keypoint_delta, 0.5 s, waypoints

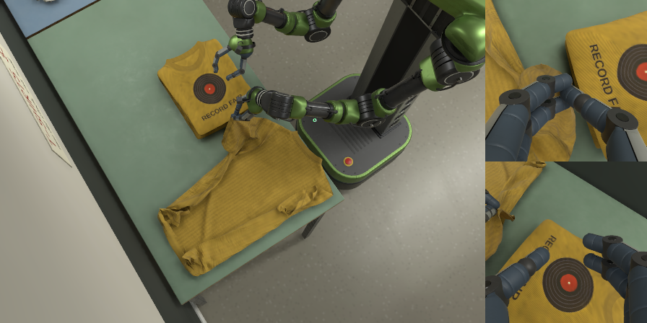R -88 1677 848, -57 56 -60, -82 -37 43, 34, tips 0 -26 145, 12 25 146, -12 25 146. L -41 1740 713, -59 80 -12, -19 0 98, 0, tips 0 2 144, 12 -3 148, -12 0 146. Base. Camera 2715, -1 96 29, 100 1 0

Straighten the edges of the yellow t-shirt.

R500497502504503499497503506t500500500i500500500m500499500 L505496495499500499500500499t500479487i500520489m500516491 B500500500
